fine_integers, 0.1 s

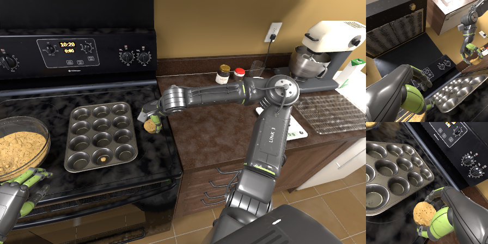R 441 -362 1008, -1 -1 -100, 94 -34 0, 46, tips 15 16 124, 24 77 125, 6 77 125, -10 41 61, -21 40 55. L 539 -6 1041, 28 -77 -57, -21 53 -82, 23, tips 15 -28 124, 23 -66 125, 6 -65 125, -10 -40 66, -21 -39 60. Camera 141 35 1570, 27 -62 -73, -86 -49 10
44096,-36227,100794,25728,18004,-167,4599,1495,1615,12439,2359,7727,12505,623,7701,12521,-971,4097,6084,-2126,3995,5507,53934,-617,104129,-4880,26101,-13654,2256,1465,-2793,12446,2330,-6558,12492,607,-6540,12496,-973,-4005,6623,-2096,-3943,5964

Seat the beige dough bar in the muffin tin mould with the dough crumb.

46812,-31251,100945,25742,18014,-104,3128,1499,1869,12414,2358,7557,12499,619,7587,12452,-981,4116,6068,-2043,3991,5577,54071,-551,104060,-4883,26104,-13662,2237,1463,-2823,12364,2329,-6575,12496,606,-6555,12503,-987,-4011,6565,-2137,-3935,5885
